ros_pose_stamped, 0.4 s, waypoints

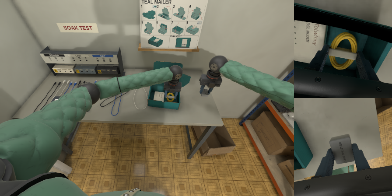R 788 -249 137, 0 0 -100, 2 -100 0, 38. L 792 -38 51, 0 0 -100, 2 -100 0, 58. Base. Head 10 48. Camera 144 11 736, 65 12 -75, 18 -98 0
right_pose: {position: {x: 0.7877, y: -0.2486, z: 0.1372}, orientation: {x: -1.000, y: -0.010, z: 0.001, w: 0.002}}
right_gripper: {position: 0.0380}
left_pose: {position: {x: 0.7918, y: -0.0382, z: 0.0510}, orientation: {x: -1.000, y: -0.010, z: 0.001, w: 0.001}}
left_gripper: {position: 0.0580}
base: {forward: 0.0000, left: 0.0000, turn_left: 0.000}
head: {pan: 0.183, tilt: 0.833}

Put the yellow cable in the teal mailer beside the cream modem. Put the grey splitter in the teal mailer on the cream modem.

right_pose: {position: {x: 0.7874, y: -0.2485, z: 0.1374}, orientation: {x: -1.000, y: -0.010, z: 0.001, w: 0.002}}
right_gripper: {position: 0.0300}
left_pose: {position: {x: 0.7915, y: -0.0389, z: 0.0202}, orientation: {x: -1.000, y: -0.010, z: -0.001, w: 0.000}}
left_gripper: {position: 0.0481}
base: {forward: 0.0003, left: 0.0000, turn_left: 0.000}
